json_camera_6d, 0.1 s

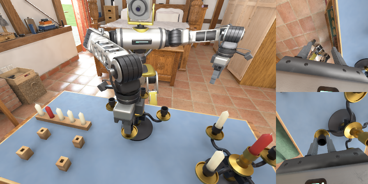R -29 113 426, -1 81 59, 22 -57 79, 26. L 391 -69 654, -1 81 59, -67 43 -60, 67. Base. Camera 488, 1 -81 -59
{"right": {"position": [-0.029, 0.113, 0.426], "rotation": [-0.974, -0.144, 0.173, 0.225, -0.571, 0.790], "gripper": 0.026}, "left": {"position": [0.391, -0.069, 0.654], "rotation": [0.742, 0.403, -0.536, -0.670, 0.430, -0.605], "gripper": 0.067}, "base": [0.000, 0.000, 0.000]}

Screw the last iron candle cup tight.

{"right": {"position": [-0.030, 0.112, 0.425], "rotation": [-0.866, -0.304, 0.397, 0.500, -0.504, 0.704], "gripper": 0.000}, "left": {"position": [0.390, -0.069, 0.654], "rotation": [0.742, 0.402, -0.536, -0.670, 0.430, -0.605], "gripper": 0.067}, "base": [0.000, 0.000, 0.000]}
